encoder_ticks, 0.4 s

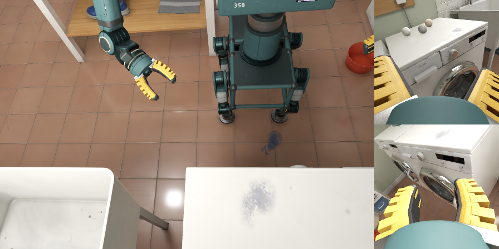R joints 44 39 1 109 75 59 35, 526 -343 930, 63 70 -33, 67 -71 -22, 48. L joints 34 36 -4 138 113 75 -33, 477 240 970, 85 -51 -9, -51 -78 -37, 87. Torso joints 115. Camera 960 -176 1554, -45 -13 -88, -5 99 -13
2547,2496,2056,3283,2902,2720,2451,48,2429,2463,1998,3618,3339,2899,1673,87,115

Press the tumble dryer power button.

2482,2586,2121,3327,3160,2540,2223,1,2429,2463,1998,3618,3339,2899,1673,87,115
